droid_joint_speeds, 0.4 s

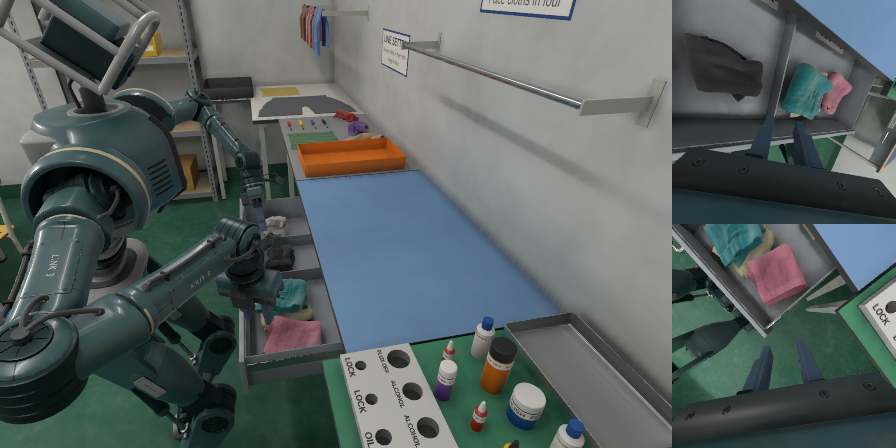R joints 23 84 -32 139 82 -79 -11, 299 -283 923, 7 15 -99, 88 -47 -1, 33. L joints 76 73 -108 128 81 -38 53, 326 181 844, 11 -52 -85, 1 -85 53, 28. Torso joints 397. Base. Camera 327 -861 1472, 18 83 -52, 98 -22 0

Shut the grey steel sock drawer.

[-0.04, 0.25, 0.00, 0.00, 0.13, 0.20, -0.05, 0.70, 0.04, 0.09, 0.02, 0.07, -0.01, -0.10, 0.00, 0.75, 0.000, 0.000, 0.000, 0.000]
